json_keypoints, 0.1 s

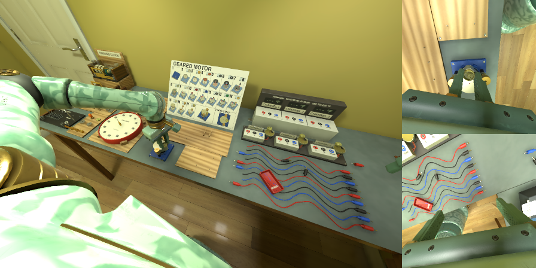R 519 -355 232, 0 0 -100, 0 -100 0, 110. L 381 358 67, 0 0 -100, -99 12 0, 22. Base. Camera 147 39 533, 58 33 -74, 49 -87 0
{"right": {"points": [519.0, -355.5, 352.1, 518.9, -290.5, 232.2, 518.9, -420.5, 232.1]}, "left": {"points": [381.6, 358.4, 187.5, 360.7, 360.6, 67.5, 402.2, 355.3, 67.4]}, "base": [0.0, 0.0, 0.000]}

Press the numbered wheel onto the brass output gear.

{"right": {"points": [518.7, -355.5, 352.2, 518.7, -290.4, 232.3, 518.7, -420.4, 232.2]}, "left": {"points": [381.6, 359.2, 187.0, 371.4, 360.0, 67.0, 391.6, 357.5, 67.0]}, "base": [0.1, 0.0, 0.000]}
